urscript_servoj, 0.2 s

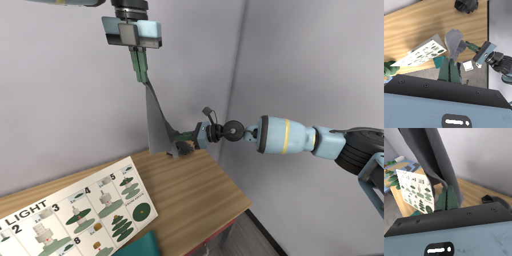R joints 97 40 -96 103 -59 13 -36, 516 3 1134, 31 90 -30, 94 -33 0, 2. L joints 147 7 -115 57 -49 102 38, 494 90 1368, 9 7 -99, -9 -99 -7, 2. Torso joints 508. Base. Head -6 34. Camera 114 -9 1451, 82 -8 -57, -10 -100 0
servoj([1.6990, 0.6978, -1.6700, 1.7963, -1.0357, 0.2279, -0.6236]) # right
rq_move(251) # right
servoj([2.5615, 0.1295, -2.0062, 0.9923, -0.8558, 1.7807, 0.6573]) # left
rq_move(251) # left
set_torso([0.508])
set_base([0.000, 0.000, 0.0000])
set_head([-0.0988, 0.6011])

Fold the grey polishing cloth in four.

servoj([1.7210, 0.7181, -1.6429, 1.7550, -1.0350, 0.3668, -0.6847]) # right
rq_move(255) # right
servoj([2.5685, 0.1594, -1.9960, 1.0762, -0.8933, 1.7348, 0.6014]) # left
rq_move(255) # left
set_base([0.000, 0.000, -0.0002])
